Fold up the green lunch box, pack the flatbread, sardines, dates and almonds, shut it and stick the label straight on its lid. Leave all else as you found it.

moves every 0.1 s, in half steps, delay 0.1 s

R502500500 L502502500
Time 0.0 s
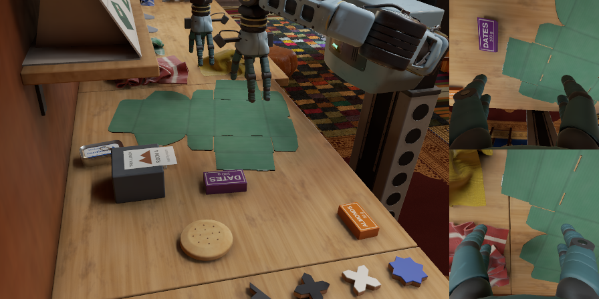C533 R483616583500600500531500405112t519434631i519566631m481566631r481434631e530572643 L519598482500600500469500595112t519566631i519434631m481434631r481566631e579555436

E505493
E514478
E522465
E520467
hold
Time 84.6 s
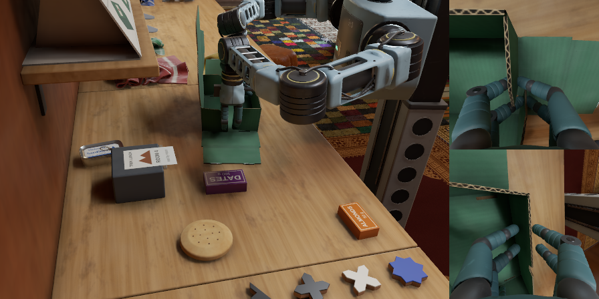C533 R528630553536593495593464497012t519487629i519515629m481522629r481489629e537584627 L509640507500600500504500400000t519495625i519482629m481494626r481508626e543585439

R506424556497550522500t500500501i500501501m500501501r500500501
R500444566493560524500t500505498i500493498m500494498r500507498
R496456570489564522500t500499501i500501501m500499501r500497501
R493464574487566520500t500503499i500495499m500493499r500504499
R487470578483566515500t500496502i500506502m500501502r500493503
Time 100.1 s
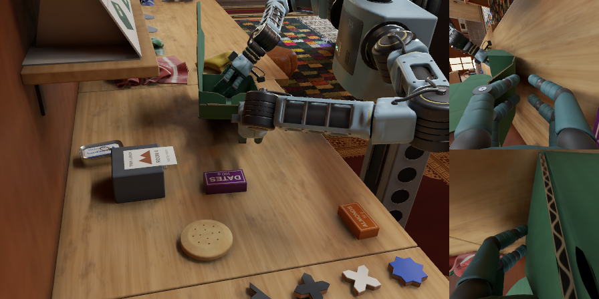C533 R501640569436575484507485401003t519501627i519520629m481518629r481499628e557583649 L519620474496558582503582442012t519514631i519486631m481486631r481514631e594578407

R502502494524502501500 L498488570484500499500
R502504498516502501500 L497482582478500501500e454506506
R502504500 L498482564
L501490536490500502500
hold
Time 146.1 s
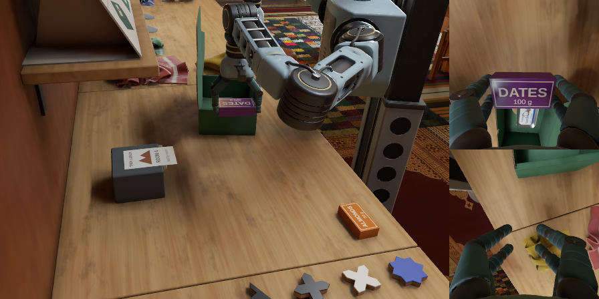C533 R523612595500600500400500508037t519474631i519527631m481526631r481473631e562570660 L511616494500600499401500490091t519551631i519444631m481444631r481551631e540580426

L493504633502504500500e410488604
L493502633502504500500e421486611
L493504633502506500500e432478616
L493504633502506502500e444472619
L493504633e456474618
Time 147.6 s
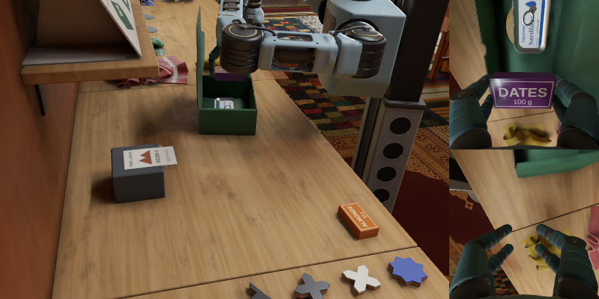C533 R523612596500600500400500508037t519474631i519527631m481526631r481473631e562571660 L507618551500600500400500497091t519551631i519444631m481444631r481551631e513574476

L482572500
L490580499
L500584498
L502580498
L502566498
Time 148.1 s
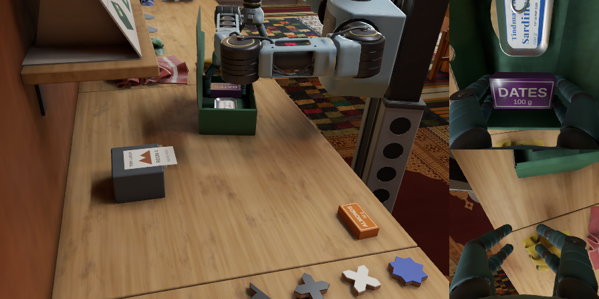C533 R523612596500600500400500508037t519474631i519527631m481526631r481473631e562571660 L504633551500600500400500497091t519551631i519444631m481444631r481551631e513580475

L502548498
L502528498
hold
hold
hold
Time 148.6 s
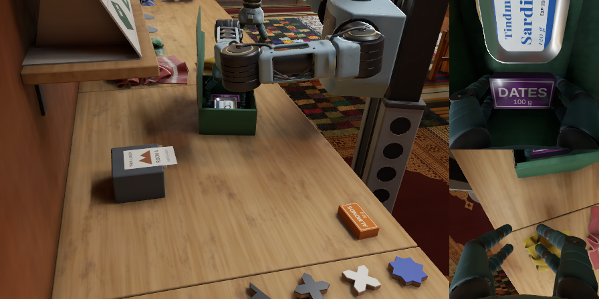C533 R523612596500600500400500508037t519474631i519527631m481526631r481473631e562571660 L504641551500600500400500497091t519551631i519444631m481444631r481551631e513585475

Lt500497500i500505501m500504501r500496501
Lt500499500i500502500m500501500r500499500
Lt500501500i500499500m500499500r500501500
Lt500503500i500497500m500497500r500503500
Lt500505500i500495500m500495500r500505500
hold
L502502500t500504500i500499500m500499500r500504500
Lt500503500i500501500m500502500r500503500
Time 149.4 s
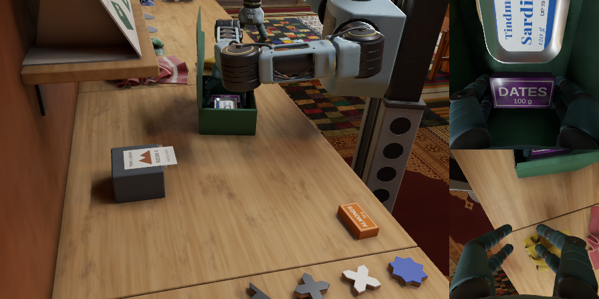C533 R523612596500600500400500508037t519474631i519527631m481526631r481473631e562571660 L504641551500600500400500497101t519557631i519439631m481439631r481556631e513585475

Li500502500
hold
L502494500
L502462500
L504426500
L510396499
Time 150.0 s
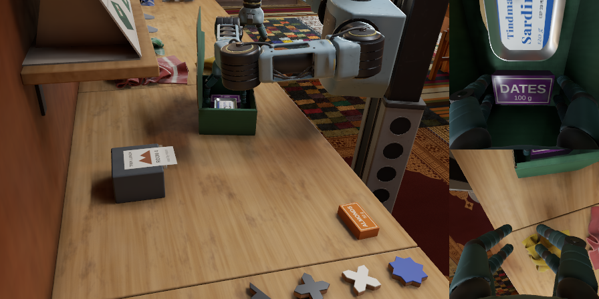C533 R523612596500600500400500508037t519474631i519527631m481526631r481473631e562571660 L504638551500600500400500497102t519559631i519441631m481441631r481559631e513584475

L517386492
L523402462500502500500
L524428424500504498500
L523456392500506498500
L521474374498508498500
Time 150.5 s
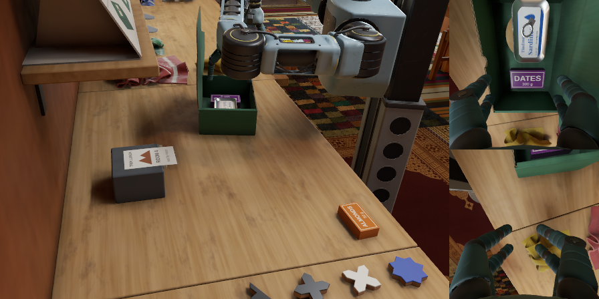C533 R523612596500600500400500508037t519474631i519527631m481526631r481473631e562571660 L508617544500600501400500498102t519559631i519441631m481441631r481559631e513575470

L521486366498508500500
L519490364498508500500
L519492364498508498500
L519492364498508498500
L519492364498508498500
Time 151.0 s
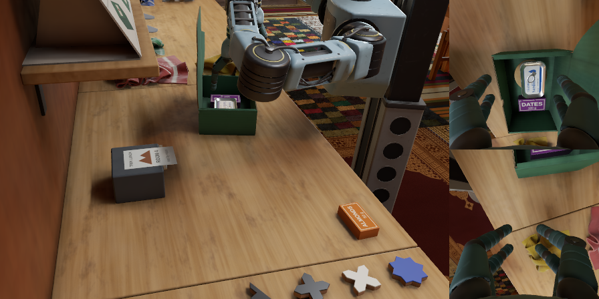C533 R523612595500600500400500508037t519474631i519527631m481526631r481473631e562571660 L511614515499600501400499504102t519559631i519441631m481441631r481559631e523575444

L519492372498508498500
L516496408
L510498451
hold
hold
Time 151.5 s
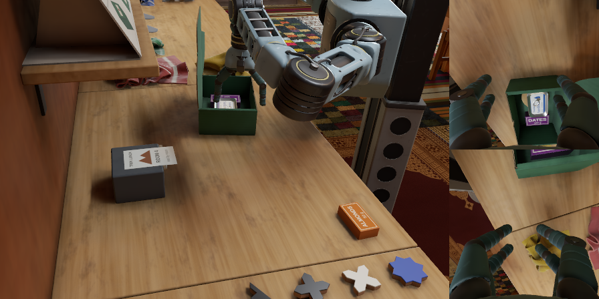C533 R524612595500600500400500508037t519474631i519527631m481526631r481473631e562571660 L514612495500600501400500509102t519559631i519441631m481441631r481559631e540576426

hold
hold
hold
B499501500
B493505503
B482512509
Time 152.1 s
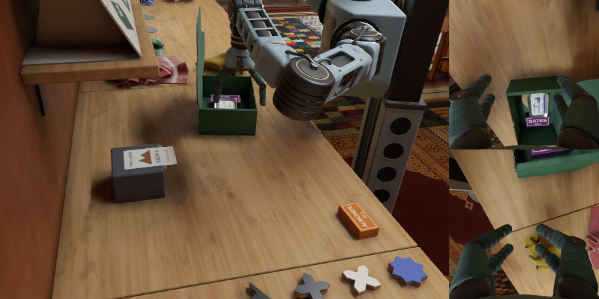C533 R524612595500600500400500508037t519474631i519527631m481526631r481473631e562571660 L514612495500600500400500508102t519559631i519441631m481441631r481559631e540575425

B469520515
B460526519
B454529521
B453530522
B456528521
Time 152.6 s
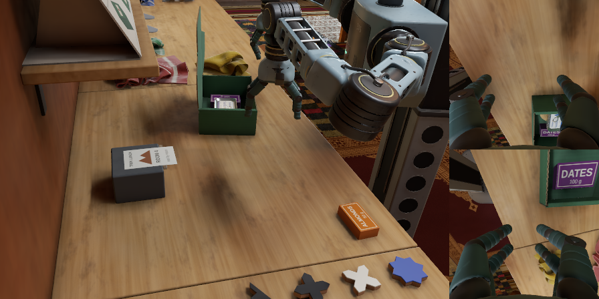C533 R539612576500600500400500501037t519474631i519527631m481526631r481473631e571571645 L537612475500600500400500502102t519559631i519441631m481441631r481559631e563575410

B463524517
B473518513
B485510507
hold
hold
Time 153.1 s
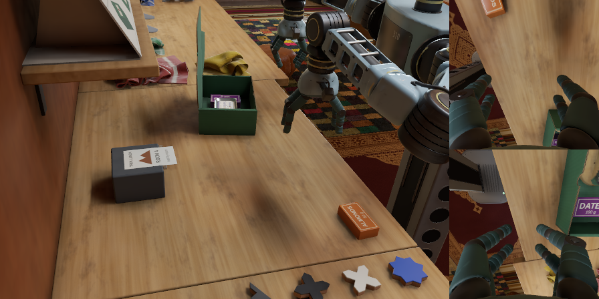C533 R552612561500600500400500496037t519474631i519527631m481526631r481473631e582571630 L555612460500600500400500497102t519559631i519441631m481441631r481559631e588575395

hold
hold
hold
L502502500
hold
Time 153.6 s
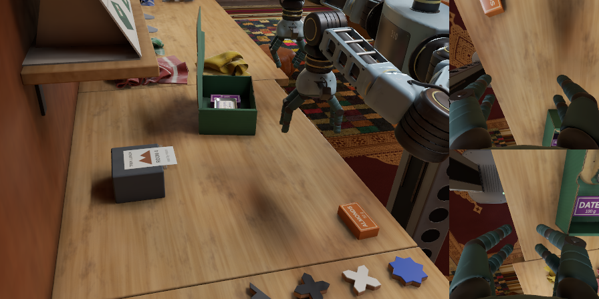C533 R552612562500600500400500497037t519474631i519527631m481526631r481473631e582571630 L554612461500600500400500497102t519559631i519441631m481441631r481559631e588575395

hold
hold
L519512465508494502500t500488500i500512500m500511500r500488500
L534524427514488504500
L545534397520484507500t500488500i500512500m500511500r500489500
L545536387520482507500t500491500i500510500m500511500r500489500
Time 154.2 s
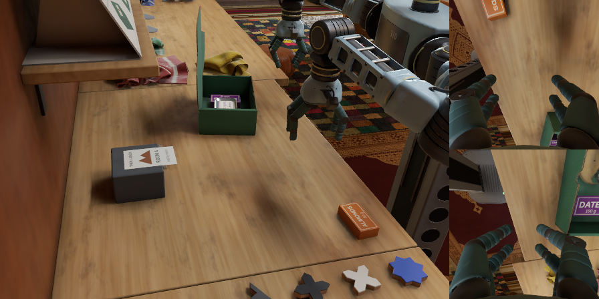C533 R551612562501600500400501497037t519474631i519527631m481526631r481473631e582571630 L557614454499600505400499493083t519549631i519450631m481450631r481550631e596576391

L543536387520482505500t500497500i500505500m500504500r500496500
L547534387520482503500t500496500i500504500m500503500r500497500
L557534392520482503500t500499500m500501500r500499500e673478527
L565536396520480503500t500495500i500507500m500507500r500493500e657484543
L563536398520480503500t500499500i500502500m500501500r500498500e635494548
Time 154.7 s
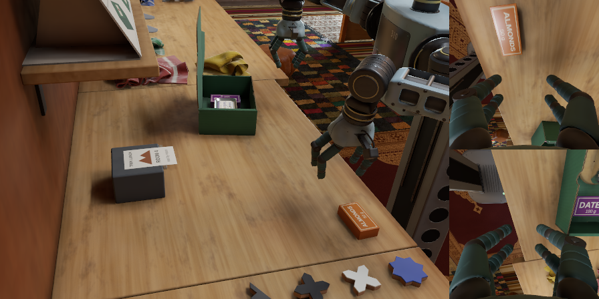C533 R552612562500600500400500497037t519474631i519527631m481526631r481473631e582571630 L567622430494598521402498479069t519542631i519457631m481456631r481544631e637572387

L557534404520482503500t500495500i500507500m500507500r500493500
L538524431t500501500i500499500m500500499r500501500
L521514463506494500500t500501500
L506506488i500497500m500498500
hold
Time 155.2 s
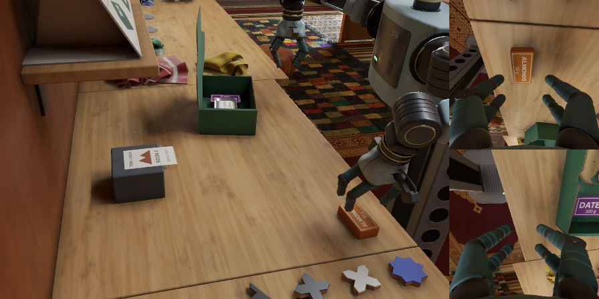C533 R552612562500600500400500497037t519474631i519527631m481526631r481473631e582570630 L576627415490594531405500470064t519541631i519461631m481460631r481540631e657571396

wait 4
L500502502
hold
hold
hold
L504524502
L506548502
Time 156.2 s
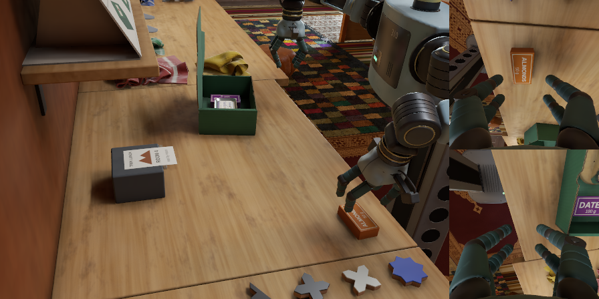C533 R552612562500600500400500497037t519474631i519527631m481526631r481473631e582570630 L576627415490595531405500470066t519541631i519459631m481459631r481541631e657571395

L506560500
L506560500
L504556500
L502550500
L502534500
